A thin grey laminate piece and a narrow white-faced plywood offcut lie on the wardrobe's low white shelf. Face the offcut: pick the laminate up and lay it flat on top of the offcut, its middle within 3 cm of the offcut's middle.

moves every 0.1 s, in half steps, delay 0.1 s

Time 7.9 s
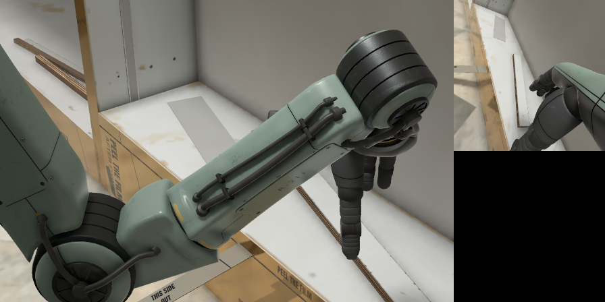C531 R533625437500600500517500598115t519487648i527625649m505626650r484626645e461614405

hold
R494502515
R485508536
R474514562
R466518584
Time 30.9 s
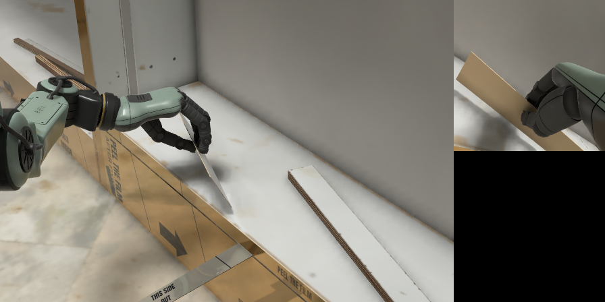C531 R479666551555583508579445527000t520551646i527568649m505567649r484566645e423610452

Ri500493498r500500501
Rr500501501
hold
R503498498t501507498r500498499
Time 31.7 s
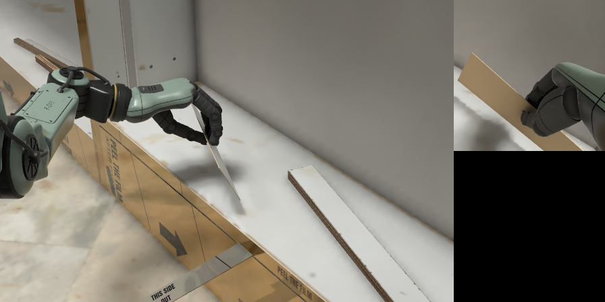C531 R485662549556583508578445528000t520551647i527567649m506566648r484565645e424611449

R573484447498496501500i500493497
R575486440
R574488436498498501500
R573490434498496501500
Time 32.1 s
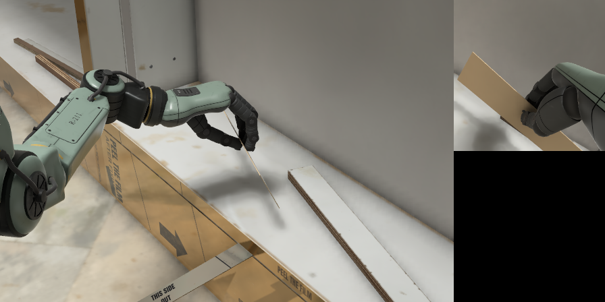C531 R504658536554584508579446530000t520551646i527567649m505566648r484565645e429617434

R572494433498496501500
R569496432498496501500
R568498431498496501500
R570502430498498501500
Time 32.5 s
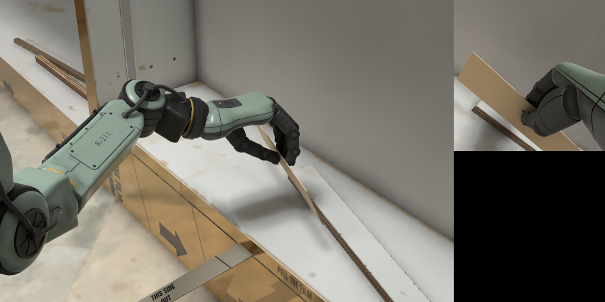C531 R519658521552585509579448534000t520551646i527567649m505566648r484565645e431620423

R568506428498498501500
R565510430498496501500
R558514438498496501500
R549514448498498501500
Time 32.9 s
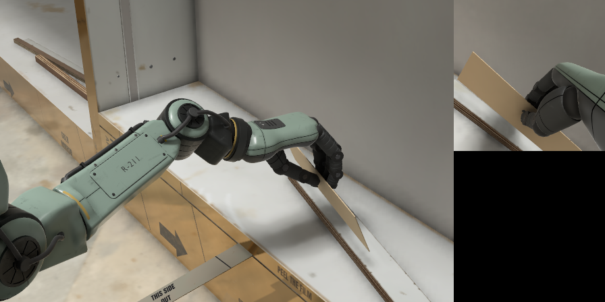C531 R533660506550586510579450537000t520551646i527567649m505566648r484565645e431621416

R537514462
R525512476
R512508489
hold
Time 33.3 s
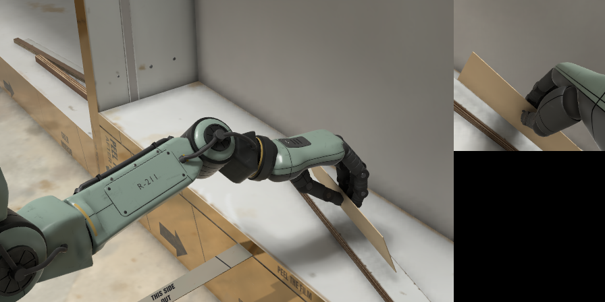C531 R539662500550586509579451537000t520551646i527567649m505566648r484565645e431621415

hold
hold
R500510503
R500522503499500498500
R500520500
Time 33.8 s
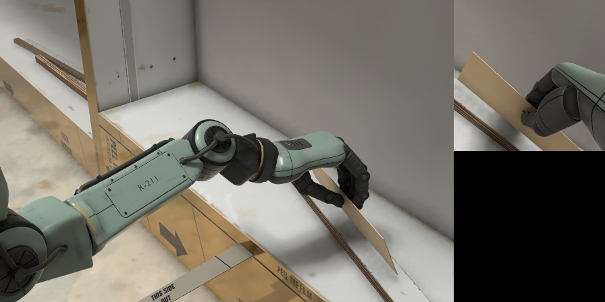C531 R539664500550586509579450537000t520551646i527567649m505566648r484565645e432621416

R499514498t500505498i499494498m500498499
R497508500500502500500t500502500i500498500m500499500
R494508499t500499500i500501500m500501500r500501500
R492512499498502501500
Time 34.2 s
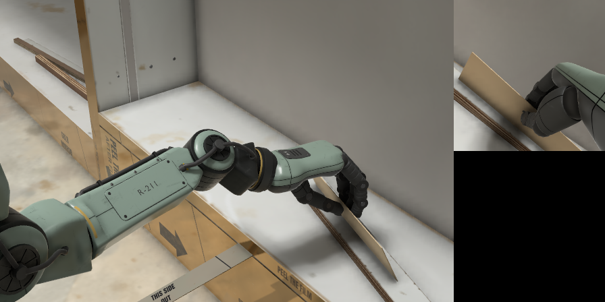C531 R539667500551586508579450537000t520550647i527567649m505566649r484565645e432621416

R488516497498502504500t500501499i500499499m500499499r500500501
R490518497i500499500m500499500r500499500
R496520498500502503500t500499500i500501500m500502500r500502500
R501522502500504503500t500495500i500505500m500507500r500506499
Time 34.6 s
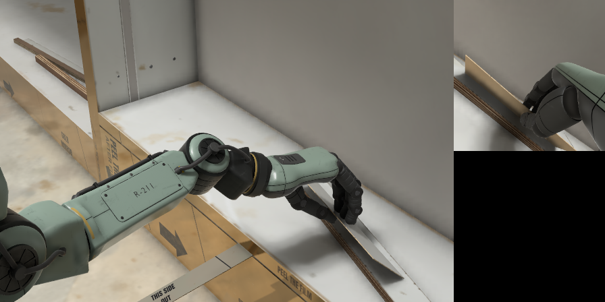C531 R537670499549587507580452536000t520548647i527568649m505567649r484565646e431621415

R504522502498504504500t500497500i500503500m500504500r500504500
R507522502t500494500i500506500m500505500r500506500
R510518503498502501500t500494501i500505501m500502501r500505500
R510516503498502501500t499490501i500509500m500506501r500508500
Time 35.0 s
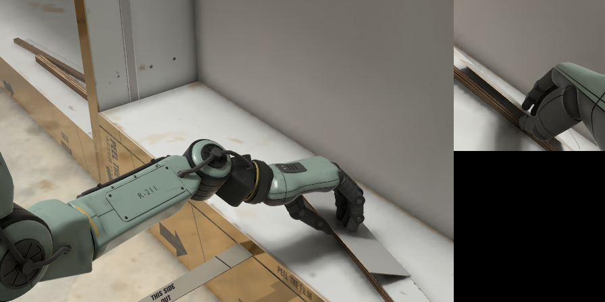C531 R538675500548588505582454535013t520541648i527574649m505573649r484572645e433620418

R508510504500502503500t499491501i500507500m500504501r500505500
R503504500t500492500i500506500m500506500r500506500
R494498499t500498500i500501500m500503500r500503500
R486496495t500497500i500503500m500505500r500506500
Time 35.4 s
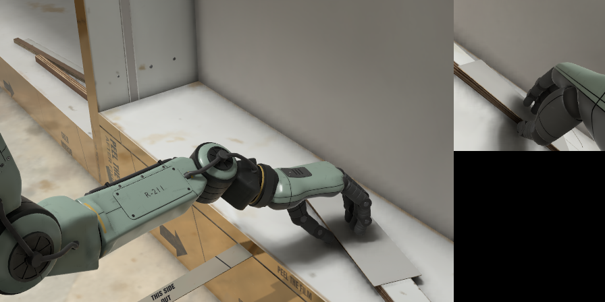C531 R539677500547588504583455534030t519531648i527582649m505579650r484579645e434620419

R484496495t500495500i500506500m500507500r500507500
R489498496t500491500i500509500m500510500r500510500
R497498500i500506500
Ri500502500
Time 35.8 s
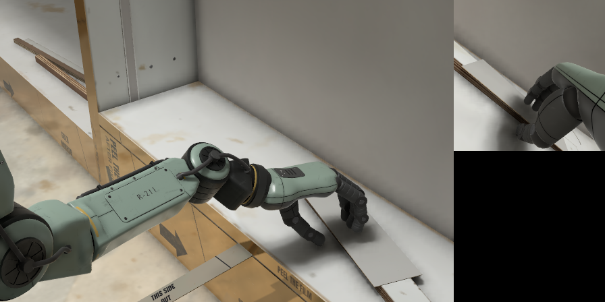C531 R536677499547588504583455534041t519527648i527588649m505586650r484587645e433620417

hold
R499498498t500498500i500501500m500501500r500501500
R488490494t500495500i500504500m500504500r500505500
R476480488t500498500i500502500m500502500r500502500
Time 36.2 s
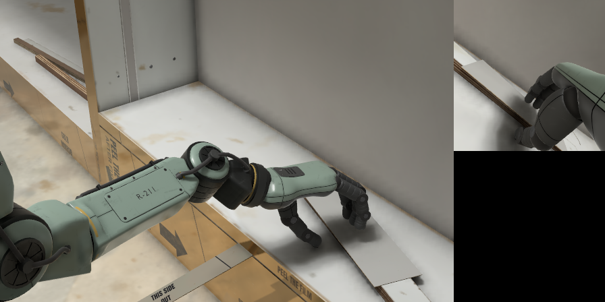C531 R535676499546588504583455534052t519521648i527592649m505592650r484592645e432621417

R464464482t500496500i500504500m501504500r500504500
R456448478t500499500i500501500m501501500r500501500
R453440475t500495500i500505500m500505500r500505500
R455436477t500498500i500501500m500501500r500501500
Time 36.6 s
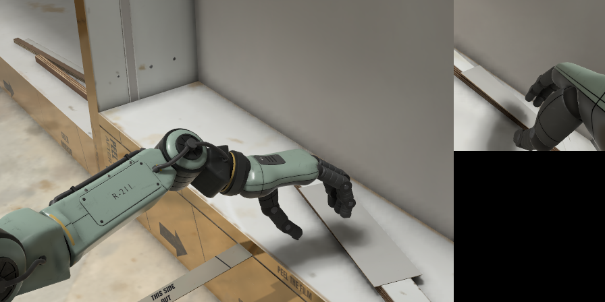C531 R526665494547588504582455534058t519517648i527595649m505595650r483596645e425622408

R457434480t500496500i500504500m500504500r500504500
R460436480t501499500i500501500m500501500r500501500
R468446484t501496500i500504500m500504500r500504500
R480462490t500493500i500507500m500507500r500507500
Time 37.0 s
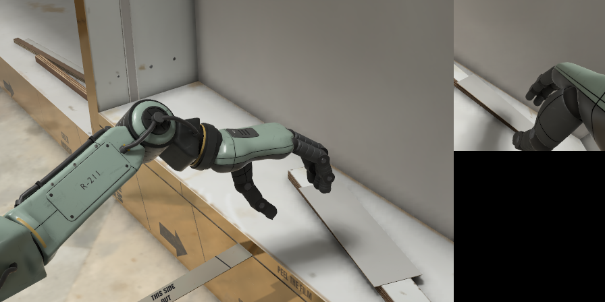C531 R518653490547588505582455534064t519515648i527598649m505598650r483598645e421622402

R491482494t500490500i500510500m500510500r500510500
Rt500489500i500511500m500511500r500511500
R500500500t500490500i500510500m500510500r500510500
Rm500506500
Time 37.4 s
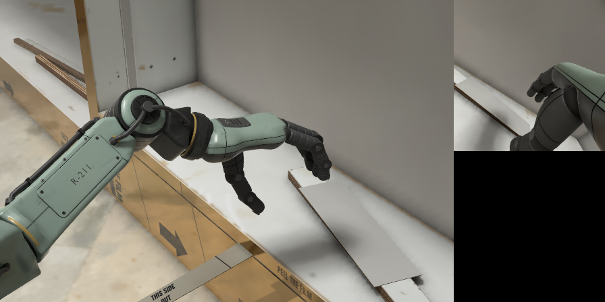C531 R516649489546588504583455534090t519502648i528611650m505611650r483612646e419622401

hold
hold
hold
hold
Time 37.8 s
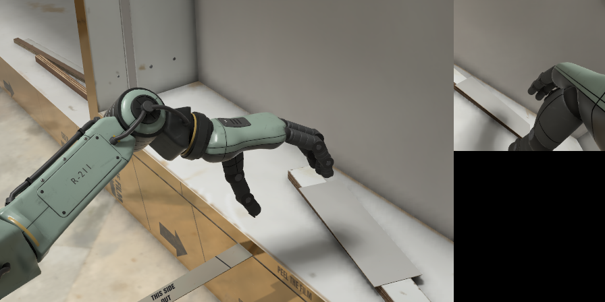C531 R516649489546588504583455534096t519499648i528614650m505614650r483615646e419622401

hold
hold
hold
hold
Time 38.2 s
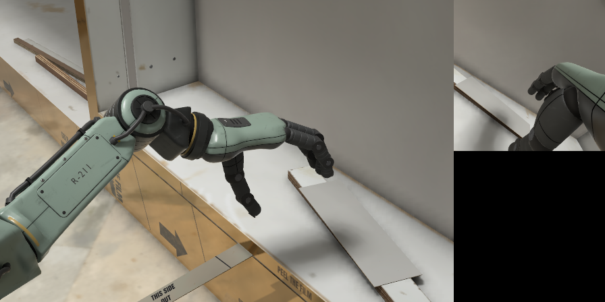C531 R516649489546588504583455534096t519499648i528614650m505614650r483615646e419622401

done
